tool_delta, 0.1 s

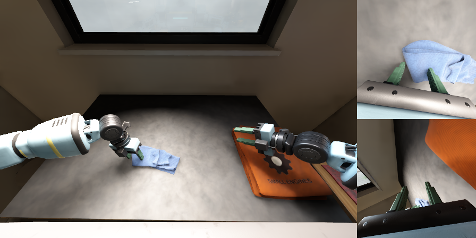R 261 416 309, -60 53 60, 38 85 -36, 45. L -204 523 264, 15 99 -2, 97 -15 -19, 58. Base. Head 0 46. Camera 1343, 0 72 70, 100 0 0

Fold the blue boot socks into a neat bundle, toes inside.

R500500500500500500500 L500504506500500500465 B500500500 E500500
